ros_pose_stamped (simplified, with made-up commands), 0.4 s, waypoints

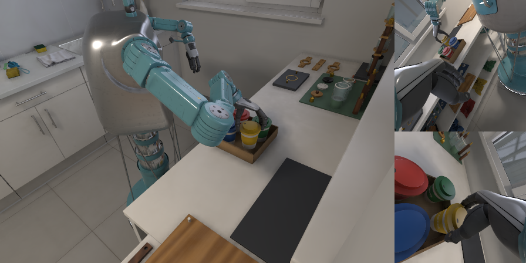R 415 -290 129, -3 -26 -96, 98 -18 1, 78, tips 16 1 125, 21 94 126, 4 94 126. L 327 248 164, 0 0 -100, -18 98 0, 29, tips 15 -25 124, 21 -69 125, 4 -69 125. Base. Camera 53 -985 743, 16 76 -63, 96 -27 -7
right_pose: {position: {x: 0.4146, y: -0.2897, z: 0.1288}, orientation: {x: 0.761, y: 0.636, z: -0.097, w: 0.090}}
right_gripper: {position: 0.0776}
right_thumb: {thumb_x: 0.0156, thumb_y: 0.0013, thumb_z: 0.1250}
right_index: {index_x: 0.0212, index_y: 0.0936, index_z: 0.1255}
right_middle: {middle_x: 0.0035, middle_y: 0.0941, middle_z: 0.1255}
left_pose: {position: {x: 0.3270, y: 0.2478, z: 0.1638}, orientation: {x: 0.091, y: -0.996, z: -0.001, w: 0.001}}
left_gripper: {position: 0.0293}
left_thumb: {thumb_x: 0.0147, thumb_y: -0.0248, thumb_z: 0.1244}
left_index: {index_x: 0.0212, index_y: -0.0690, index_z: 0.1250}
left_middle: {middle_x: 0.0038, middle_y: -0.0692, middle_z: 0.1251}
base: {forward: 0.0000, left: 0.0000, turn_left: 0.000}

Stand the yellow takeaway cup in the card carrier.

right_pose: {position: {x: 0.4147, y: -0.2899, z: 0.0940}, orientation: {x: 0.761, y: 0.636, z: -0.096, w: 0.091}}
right_gripper: {position: 0.0627}
right_thumb: {thumb_x: 0.0154, thumb_y: 0.0098, thumb_z: 0.1256}
right_index: {index_x: 0.0213, index_y: 0.0889, index_z: 0.1267}
right_middle: {middle_x: 0.0038, middle_y: 0.0910, middle_z: 0.1256}
left_pose: {position: {x: 0.3269, y: 0.2478, z: 0.1639}, orientation: {x: 0.091, y: -0.996, z: -0.001, w: 0.001}}
left_gripper: {position: 0.0296}
left_thumb: {thumb_x: 0.0149, thumb_y: -0.0246, thumb_z: 0.1244}
left_index: {index_x: 0.0213, index_y: -0.0690, index_z: 0.1250}
left_middle: {middle_x: 0.0038, middle_y: -0.0691, middle_z: 0.1251}
base: {forward: 0.0001, left: -0.0001, turn_left: 0.000}
